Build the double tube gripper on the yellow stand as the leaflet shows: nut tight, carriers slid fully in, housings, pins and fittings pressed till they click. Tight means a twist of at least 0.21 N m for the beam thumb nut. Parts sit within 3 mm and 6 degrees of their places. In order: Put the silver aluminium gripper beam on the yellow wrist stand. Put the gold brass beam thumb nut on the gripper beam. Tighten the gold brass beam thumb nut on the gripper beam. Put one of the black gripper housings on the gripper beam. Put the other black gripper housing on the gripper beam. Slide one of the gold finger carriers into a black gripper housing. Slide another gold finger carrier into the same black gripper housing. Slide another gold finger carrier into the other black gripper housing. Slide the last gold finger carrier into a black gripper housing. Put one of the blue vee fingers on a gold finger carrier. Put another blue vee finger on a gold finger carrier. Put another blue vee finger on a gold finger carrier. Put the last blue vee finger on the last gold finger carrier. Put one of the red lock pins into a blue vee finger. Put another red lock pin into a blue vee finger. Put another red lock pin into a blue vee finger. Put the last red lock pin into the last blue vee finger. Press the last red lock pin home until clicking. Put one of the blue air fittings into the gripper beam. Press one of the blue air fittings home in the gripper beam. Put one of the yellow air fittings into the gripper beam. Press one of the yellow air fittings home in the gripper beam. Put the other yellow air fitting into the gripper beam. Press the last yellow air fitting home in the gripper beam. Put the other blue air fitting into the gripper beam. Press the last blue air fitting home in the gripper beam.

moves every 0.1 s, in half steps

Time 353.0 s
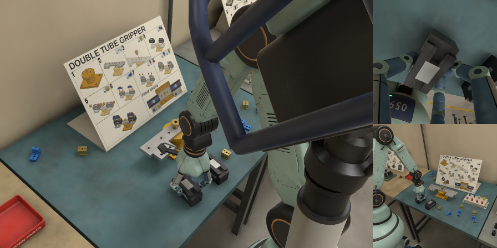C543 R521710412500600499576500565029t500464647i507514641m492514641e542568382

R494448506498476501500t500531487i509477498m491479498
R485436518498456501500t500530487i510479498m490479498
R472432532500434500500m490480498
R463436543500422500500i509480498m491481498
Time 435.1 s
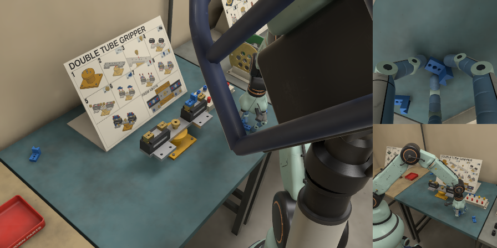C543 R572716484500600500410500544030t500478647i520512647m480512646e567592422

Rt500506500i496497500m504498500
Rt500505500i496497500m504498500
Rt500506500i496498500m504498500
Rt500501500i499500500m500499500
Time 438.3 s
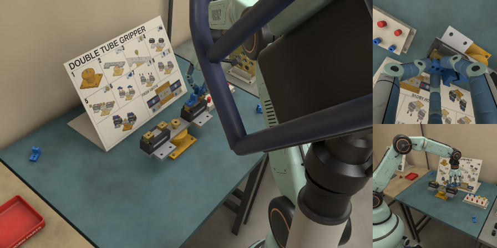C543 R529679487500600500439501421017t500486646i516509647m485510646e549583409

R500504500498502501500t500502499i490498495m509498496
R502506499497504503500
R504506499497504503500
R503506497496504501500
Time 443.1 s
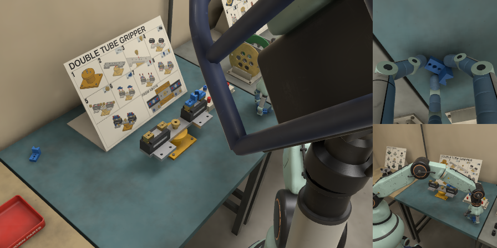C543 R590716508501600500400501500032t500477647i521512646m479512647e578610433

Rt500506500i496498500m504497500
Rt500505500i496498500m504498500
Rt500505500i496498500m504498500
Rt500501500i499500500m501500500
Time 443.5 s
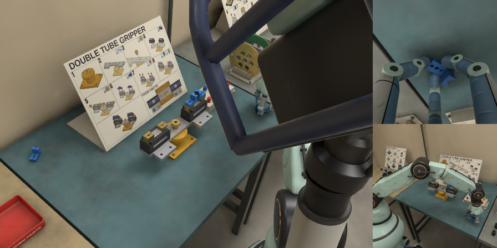C543 R591715508501600500400501501021t500484647i517510647m483510647e578610433

Rt500503498i496497498m504497498
Rt500506497i491495496m509495496
hold
hold
hold
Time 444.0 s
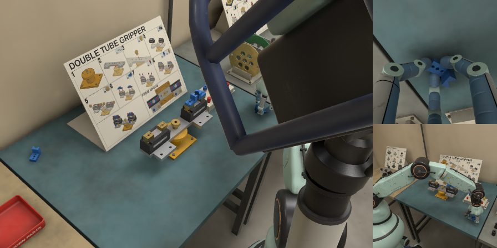C543 R590716508501600500400501501018t500486646i516509646m484508646e578610433

R500492500m508497496
R499478498
R487454492500496500500
R471436480500490500500
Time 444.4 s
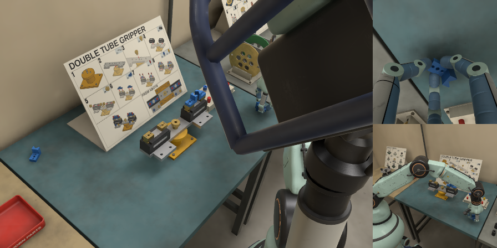C543 R590711507501600500400501499017t500486646i516509646m485508646e577607431

R445428465500484500500
R423426451500478500500
R410430443498474501500i491497496m508498497
R407438439498472501500
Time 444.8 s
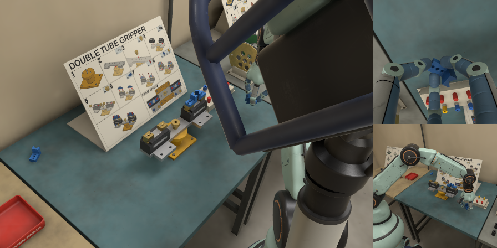C543 R574695497501600501401501484017t500486646i516509646m485508646e568591421

R405444440498470501500
R403448439498470501500
R400452436498468501500
R400456436498466501500
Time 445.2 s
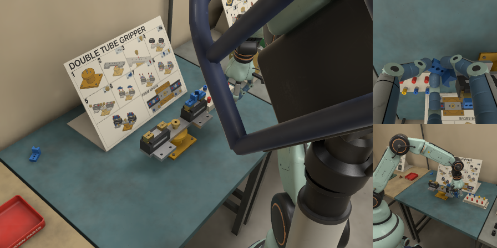C543 R554684484501600501407501462017t500486646i516509646m484508646e559579407

R400460436498464501500
R397464434498466501500
R397468434498468501500
R397472434498468501500i490497496m509498497
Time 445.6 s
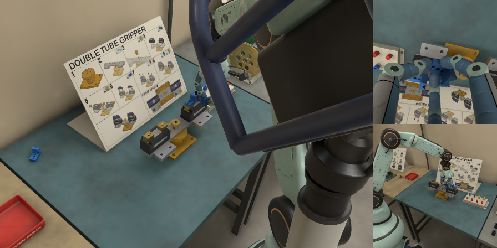C543 R531676469501600501420502440017t500486646i516509646m484508646e552572395

R397480434498470501500
R395488433498472501500
R398502436499476503500
R408516441499480503500
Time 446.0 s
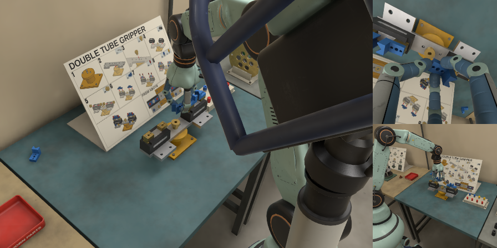C543 R509673455501600501434502425017t500486646i516509646m484509646e545569387

R437530459498486501500
R469536481498492501500t500502499m510498495
R487526494
Rm510498496
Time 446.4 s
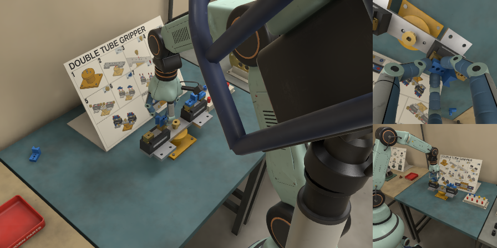C543 R500680449501600500440501420017t500486646i516509646m485509646e541571387

Rm509498497
R500500500501500502500
R500500500i490497495m510498496
hold
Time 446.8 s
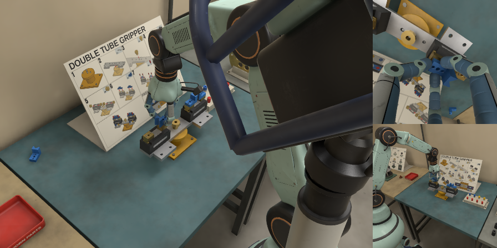C543 R499680449500600500440500420018t500486646i516509646m484509646e541571387

hold
R501504502498502501500
R499506503496502501500
R499508503496502501500
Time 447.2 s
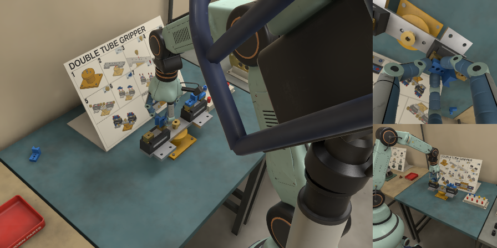C543 R499680449500600499439499421017t500486646i516509646m485509646e541572388

R498510501
R498510501
R500510500
R500508500
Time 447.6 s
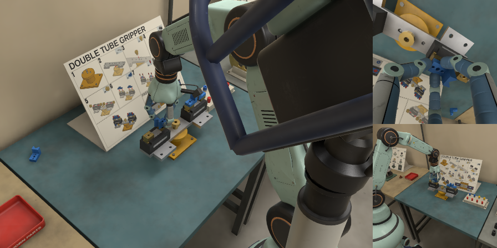C543 R499682449500600498439498421017t500486646i516509646m485509646e540572389

R500508500t500502500
Ri490498496
hold
Rt500502499
hold
Rt500501499i492498497m507499497
Ri497499499m502500499
R499500503t500499500i501501500m499501500
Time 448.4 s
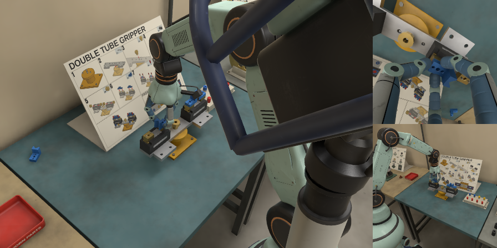C543 R499683449499600498439498421019t500486646i516509646m484509646e540573390

R499498503t500497500i503502500m497502500
R501496502t500495500i504503500m496502500
R500490500t500492500i505503500m496503500
R500480500t500491500i506503500m495503500
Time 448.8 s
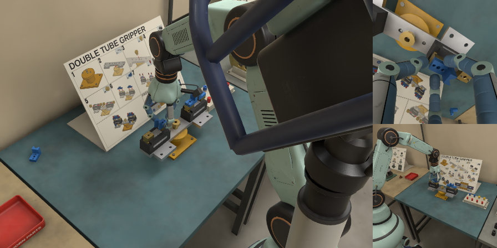C543 R499682449500600498439498421030t500479646i521512646m480512646e540572389

R500458500i502501500m497502500
R500438500502500499500
R501440497
R501454497502500499500
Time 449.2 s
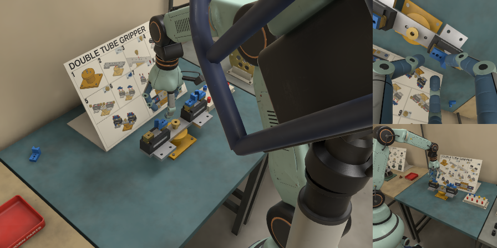C543 R499670449500600500439499421036t500474646i523513646m478513646e543569385

R500476500m500500501
hold
R500500500
hold
hold
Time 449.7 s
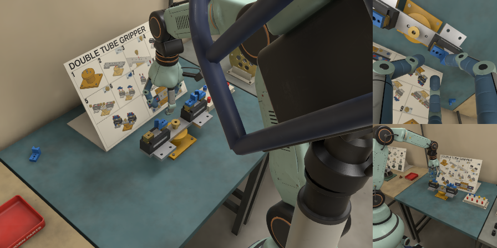C543 R499668449500600500439500421036t500474646i523513646m478513647e544568384

B505496500
B513488500
B522480500
B528473500
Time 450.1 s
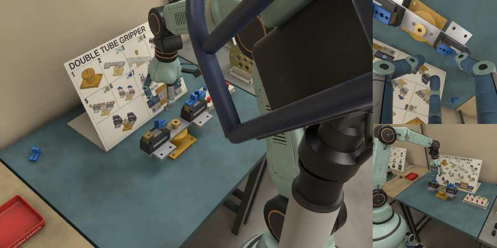C543 R498668455500600500439500421036t500474646i523513646m478513647e543568390

B532470500
B532470500
B530472500
B524478500
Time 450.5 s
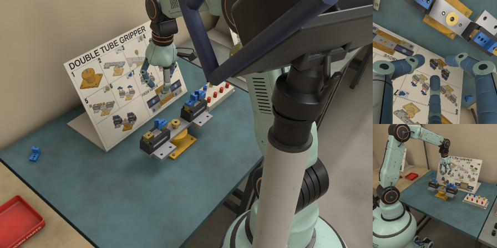C543 R495668472500600500439500421036t500474646i523513646m478513647e539568409

B516485500
B508493500
hold
hold
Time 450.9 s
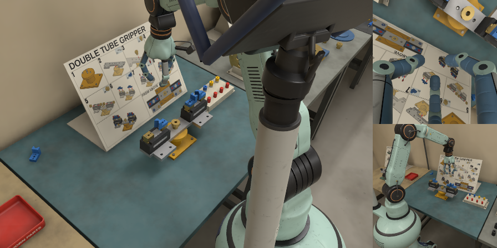C543 R494668481500600500439500421036t500474646i522513646m478513647e538568415

hold
hold
hold
hold
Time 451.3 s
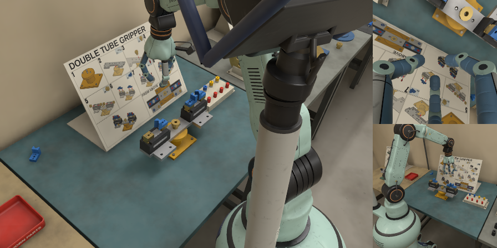C543 R494668480500600500439500421036t500474646i522513646m478513647e538568415

hold
R482490491500508500500
R460478481500518500500
R431476468500534500500
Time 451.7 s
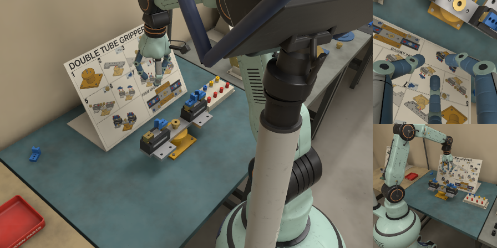C543 R488665477500600500431500427036t500474646i522513646m478513647e537568414

R408484456500550500500
R396492449500560500500
R394496450500568500500
R396502451500574500500
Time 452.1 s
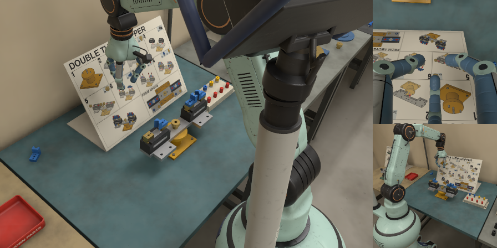C543 R466663466500600500406500466036t500474646i522513646m478513647e529571412

R398506451500578500500
R398512451501580502500
R401516452501582502500
R403520453501584502500
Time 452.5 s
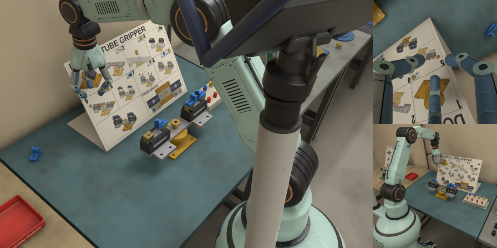C543 R444666456500600500403500526036t500474646i522513646m478513647e517578412

R403524453500584500500
R406530455501582502500
R406538456501582502500
R409546458501582502500
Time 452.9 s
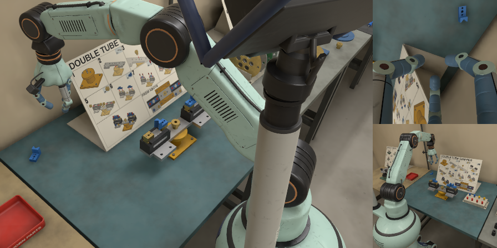C543 R423673445501600500436500577036t500474646i522513646m478513647e503591411

R411558459501580502500
R419570463501574502500
R426582467501570502500
R443596474501564502500
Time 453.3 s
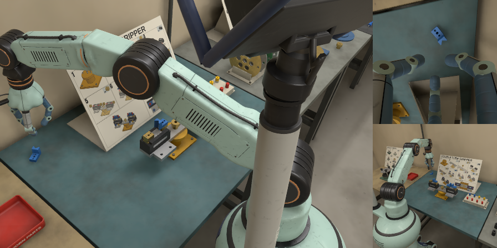C543 R406689437501600500486500599036t500474646i522513646m478513647e489610409

R458600482501554502500
R476584491501538502500
R491558497501524502500
R498530501
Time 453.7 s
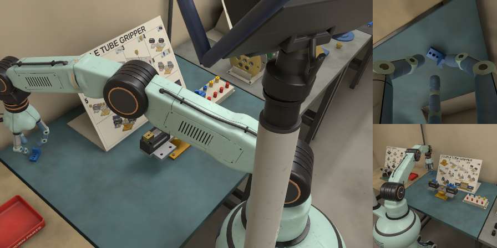C543 R402705435501600500512500599036t500474646i522513646m478513647e483624409

hold
hold
hold
R502512499500502500500
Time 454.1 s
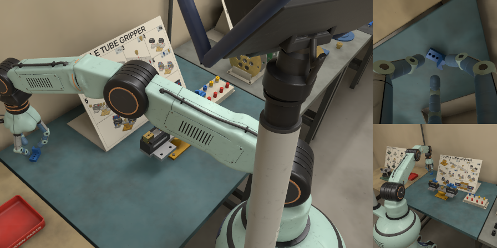C543 R402705435500600500512500599036t500474646i522513646m478513647e483624409

R504524499
R502536499
R500542500
R500538500
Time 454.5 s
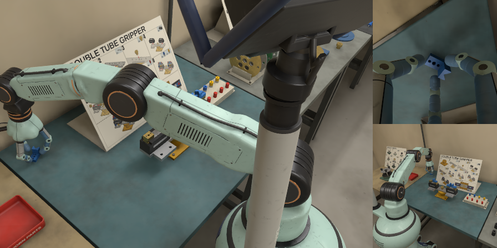C543 R403712435500600500513500599036t500474646i522513646m478513647e482627409

R500528500
R500512500
hold
Rt500504501i497498501m504497500
Rm504497500
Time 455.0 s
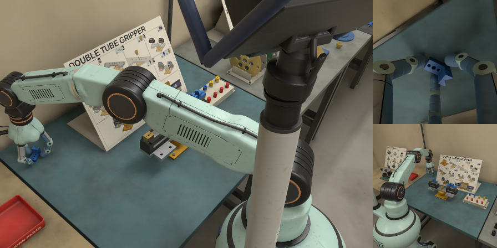C543 R403715435500600500512500599035t500475646i522513646m478513647e482628409

R500504500t500504500i496498500m505497500
R500504500500500500500t500506500i495497500m505497500
R502504499t500506500m505497500
Rt500505500i496498500m505497500
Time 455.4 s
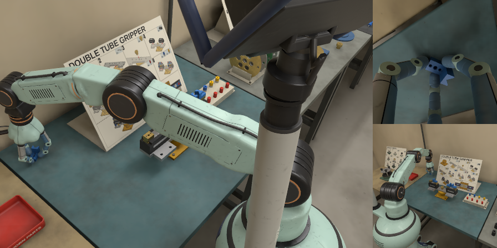C543 R402715435500600500513500599023t500481647i518510647m484509647e482628409

Rt500501499i498499499m502499499
Rt500504498i493497497m506497497
Rt500506497i490495495m509495495
hold
